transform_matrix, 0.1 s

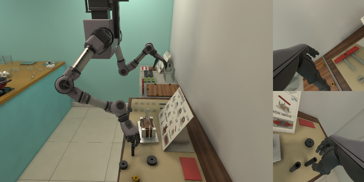R 250 -489 116, 0 0 -100, 73 -69 0, 36, tips 15 22 124, 23 72 125, 5 72 125, -11 40 66, -27 38 60. L 449 280 335, 0 0 -100, -100 0 0, 96, tips 15 12 123, 26 -105 124, 5 -106 125, -16 -106 122, -40 -102 103. Base. Camera 307 -1250 788, -5 91 -41, 100 5 0
right matrix: 0.688 0.725 0.001 0.250 0.725 -0.688 0.001 -0.489 0.001 0.000 -1.000 0.116; gripper: 0.036; thumb: 0.015 0.022 0.124; index: 0.023 0.072 0.125; middle: 0.005 0.072 0.125; ring: -0.011 0.040 0.066; little: -0.027 0.038 0.060
left matrix: 0.000 -1.000 0.000 0.449 -1.000 0.000 0.001 0.280 -0.001 0.000 -1.000 0.335; gripper: 0.096; thumb: 0.015 0.012 0.123; index: 0.026 -0.105 0.124; middle: 0.005 -0.106 0.125; ring: -0.016 -0.106 0.122; little: -0.040 -0.102 0.103
base: 0.000 0.000 0.000

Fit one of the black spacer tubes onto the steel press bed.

right matrix: 0.688 0.726 0.003 0.249 0.726 -0.688 0.000 -0.488 0.002 0.002 -1.000 0.098; index: 0.023 0.071 0.126; little: -0.027 0.038 0.059
left matrix: 0.000 -1.000 0.000 0.450 -1.000 0.000 0.000 0.280 0.000 0.000 -1.000 0.335
